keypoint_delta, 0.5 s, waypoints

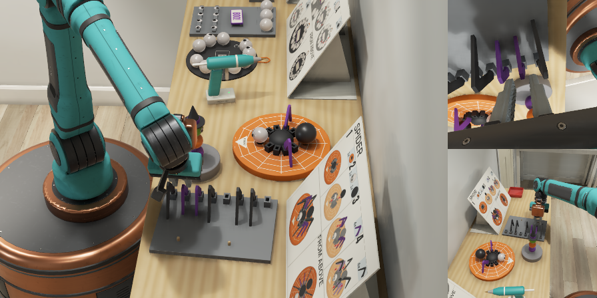R -124 1141 1225, 6 90 43, -99 0 14, 20. Camera 2042, -2 65 76, 100 3 0

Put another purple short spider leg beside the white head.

R501533508
